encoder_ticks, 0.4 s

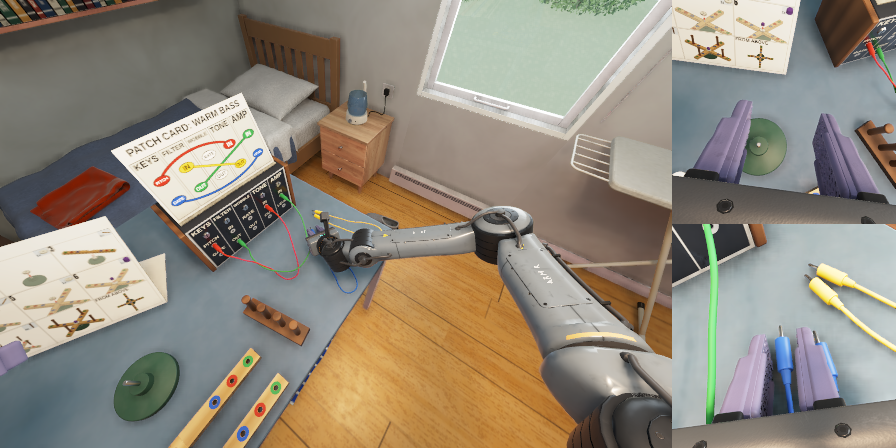R joints 67 42 -100 94 -8 -53 -75, 656 -191 21, 83 -3 -56, -4 -100 0, 22. L joints 137 77 -103 133 -81 0 -39, 459 328 355, 64 -8 -77, -12 -99 0, 50. Torso joints 684. Base. Camera 224 -36 688, 51 -29 -81, -49 -87 0
2813,2520,914,3120,1956,1444,1191,22,3609,2919,874,3562,1130,2046,1605,50,684,0,0,2048

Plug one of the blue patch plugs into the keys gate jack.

2820,2514,897,3112,1963,1446,1199,0,3609,2919,874,3561,1130,2046,1604,50,684,0,0,2048
